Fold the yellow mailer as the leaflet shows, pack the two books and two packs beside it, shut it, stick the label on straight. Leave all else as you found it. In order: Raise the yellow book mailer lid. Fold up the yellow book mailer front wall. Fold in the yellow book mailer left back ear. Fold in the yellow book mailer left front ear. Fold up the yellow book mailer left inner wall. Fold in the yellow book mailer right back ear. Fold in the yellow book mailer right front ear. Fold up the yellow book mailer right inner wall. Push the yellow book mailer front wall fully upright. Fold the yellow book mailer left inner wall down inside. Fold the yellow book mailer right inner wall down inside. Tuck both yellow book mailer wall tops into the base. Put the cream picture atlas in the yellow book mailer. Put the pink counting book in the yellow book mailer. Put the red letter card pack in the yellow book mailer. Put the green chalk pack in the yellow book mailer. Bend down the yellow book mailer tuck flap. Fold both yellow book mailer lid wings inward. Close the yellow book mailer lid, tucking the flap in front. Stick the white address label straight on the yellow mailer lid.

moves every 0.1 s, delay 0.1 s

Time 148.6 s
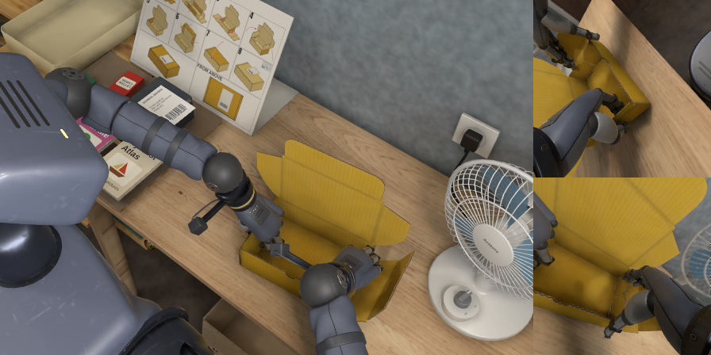C554 R536759380503600507562492578096t515489623i521606624m504607624r488606620l472604603e537720278 L494771411490594532418474550013t515459621i523430625m505431624r490458557l479459552e411696439

R499483499
R500494499l499506496
Rl499506496
Rl499504498
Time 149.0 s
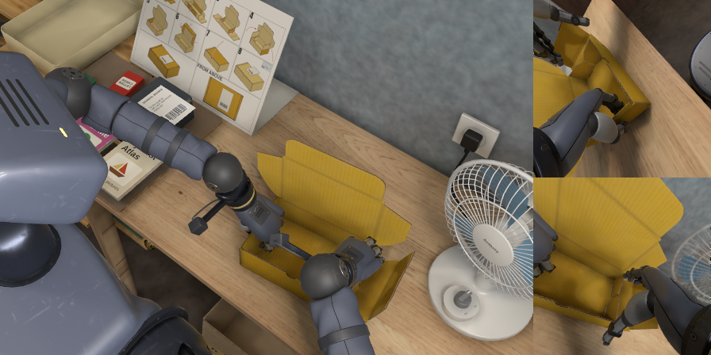C554 R536752379503600507562493578096t515483621i521609623m504610623r488610619l473605602e539718278 L494771411490594532418474550012t515458621i523430624m505431624r490457556l478458551e411696439

Rl499503498
hold
Rt501500500i501500500r500496501l500500499
Rt500502501i502498501m501499501r500470501l501485507 Lt503472486
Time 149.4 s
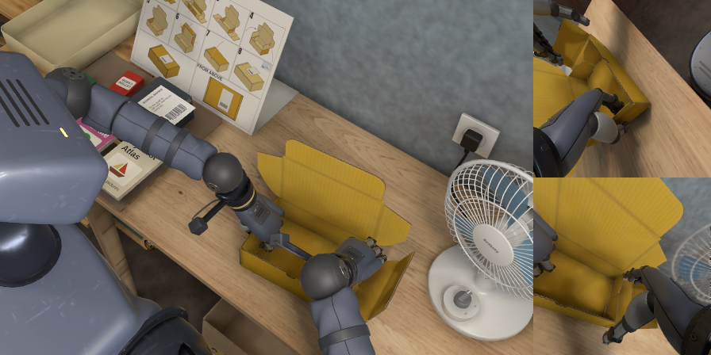C554 R536752379503600507562493578096t515484621i521609623m504610623r488610619l471609599e539718278 L494771411490594532418474550012t515458621i523430624m505431624r490457556l478458551e411696439

Rt500503502i503497502m502497502r501438479l504452505
Rt500504502r502440453l507434479
Rm501497501r502468449l506451456
Rm500499500r501492474l503481463
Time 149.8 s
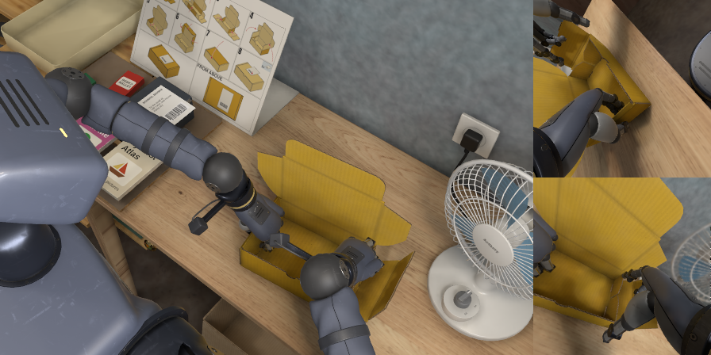C554 R536752379503600507562493578096t515486622i524606624m506608625r489547596l476557601e539718278 L494771411490594532418474550012t515458622i523430624m505431624r490457556l478458551e411696439

Rl501499481
Rr500500498l500501494
R502497499500497499500t500506502i500493501m500493500r500501496l500501496
R506489494501490498500t500511501i500488500m500488500
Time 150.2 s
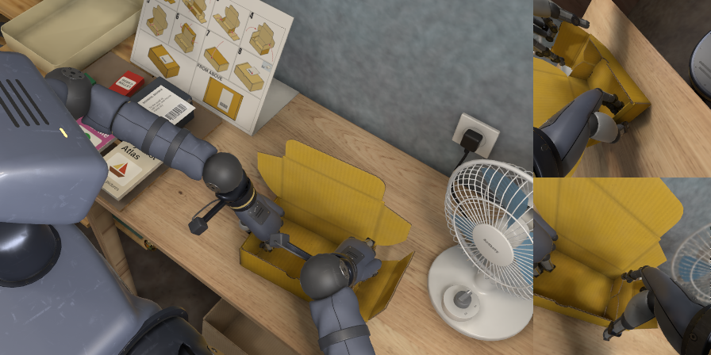C554 R536752379503600507562493578096t515488623i524604625m506607625r490539570l479539562e539718278 L494771411490594532418474550012t515458622i523430624m505431624r490457556l478458551e411696439

R510483489502485498500t500511501i500491500m500488500 Lt502473486m500516493
R511481488502483498500t500511500i500495498m500488500
R511482489502483498500t500510500i500491499m500488500
R511486490502483498500i500496500m500498500
